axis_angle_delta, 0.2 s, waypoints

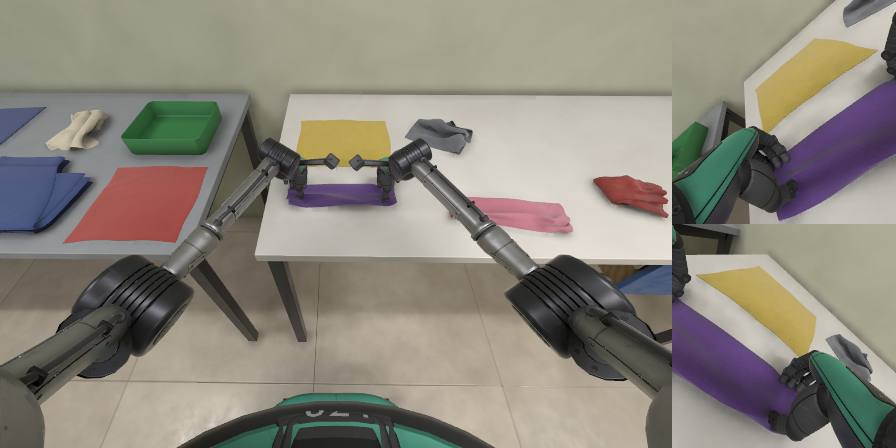R 637 -127 817, 0 -1 -100, 100 1 0, 40, tips 15 19 124, 21 74 125, 4 74 125, -13 75 121, -27 77 109. L 640 95 816, -1 0 -100, -100 0 1, 25, tips 15 -28 123, 21 -68 124, 4 -68 124, -12 -66 122, -28 -69 109. Base. Head 0 49. Camera 103 0 1359, 61 0 -79, 0 -100 0

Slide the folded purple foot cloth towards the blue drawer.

right position: 0.9 -0.2 -0.2; rotation: -0.12 0.85 -0.52 0.3; gripper: 4.2; thumb: 0.0 0.0 0.0; index: 0.0 0.2 0.1; middle: -0.1 0.2 0.1; ring: 0.0 0.0 0.0; little: 0.0 0.0 0.0
left position: 0.8 0.0 -0.1; rotation: 0.97 0.11 0.22 0.1; gripper: 2.5; thumb: 0.0 0.1 0.0; index: 0.0 0.1 0.1; middle: 0.0 0.1 0.1; ring: 0.0 0.4 0.0; little: 0.0 0.5 0.0
base: 0.0 -0.1 0.0
